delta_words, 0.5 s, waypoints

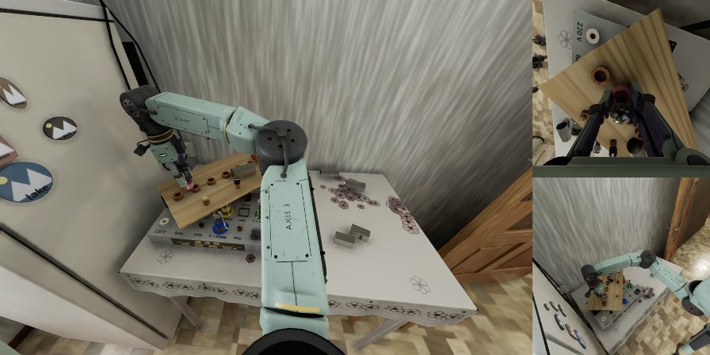R -277 368 465, 9 99 5, -18 -3 98, 27. Base. Head 20 38. Camera 563, 0 62 79, 100 0 0

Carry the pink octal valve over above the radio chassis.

R right 2 near 14 tipaway 0 close 11 B500500501 E504500
